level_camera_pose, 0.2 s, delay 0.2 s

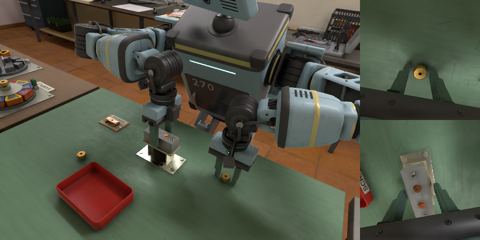R -28 420 514, -1 100 -2, 55 2 83, 54. L 157 486 437, 0 100 1, -83 -1 56, 39. Base. Camera 502, 3 57 82, 100 -6 0
R493605378499600498555502583054 L539622359500600501417499556039 B500500500

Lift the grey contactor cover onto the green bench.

R493605378499600498555502583030
